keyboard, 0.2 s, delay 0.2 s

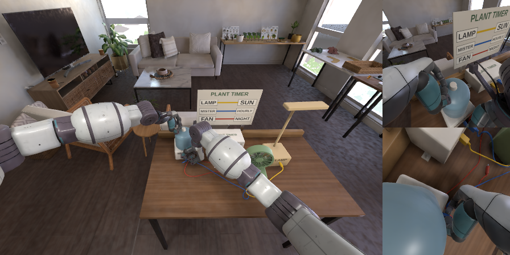R -36 717 534, -72 69 -2, 69 72 -6, 0, tips 22 44 132, 27 68 135, 9 55 78. L -65 575 634, 42 90 -6, -15 1 -99, 0, tips 25 -47 129, 28 -67 131, 9 -54 84. Base. Camera 750, 0 66 75, 100 0 0

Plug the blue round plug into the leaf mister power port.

L> thumb 0 1 0 middle 0 0 1
